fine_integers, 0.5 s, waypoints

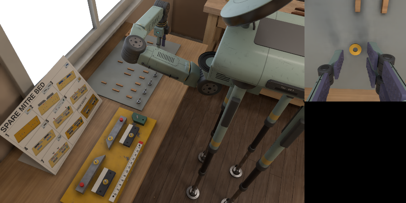R 580 -289 51, 0 0 -100, 2 -100 0, 36. Base. Camera 160 802 1007, 24 -57 -79, -92 -40 1
57996,-28880,5098,-31402,-329,-34,3644,0,0,0

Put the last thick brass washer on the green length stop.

58068,-28869,2538,-31410,-323,-35,3644,7,-1,0
